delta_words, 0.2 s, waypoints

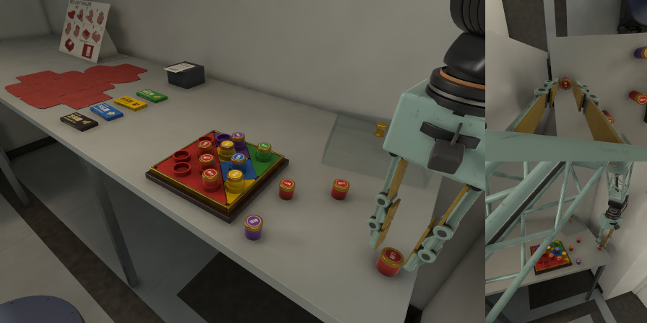R 248 349 281, 0 100 0, -68 0 74, 42. Base. Camera 1236, 1 57 82, 100 -1 0

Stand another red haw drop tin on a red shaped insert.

R right 2 down 24 tipaway 0 B500500500
